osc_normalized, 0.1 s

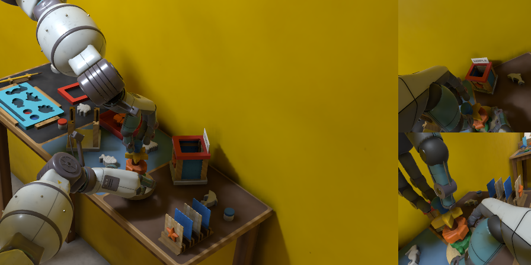R 628 74 31, 51 61 -60, 76 -65 -1, 49, tips 25 10 154, 23 105 155, 8 54 85. L 632 83 152, 1 0 -100, -81 -58 -1, 32, tips 22 -32 153, 34 -83 154, 9 -84 154. Base. Camera 205 -1217 1166, 34 74 -58, 93 -35 10

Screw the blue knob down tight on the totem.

[0.000, 0.000, 0.000, 0.000, 0.000, 0.000, 0.43, 0.000, 0.000, 0.000, 0.000, 0.000, 0.000, 0.000, 0.000, 0.000, 0.000, 0.000, 0.000, 0.000, 0.000, 0.000, 0.53, -0.006, -0.019, 0.000, 0.000, 0.019, 0.000, 0.000, 0.016, 0.000, 0.000, 0.000, 0.000]
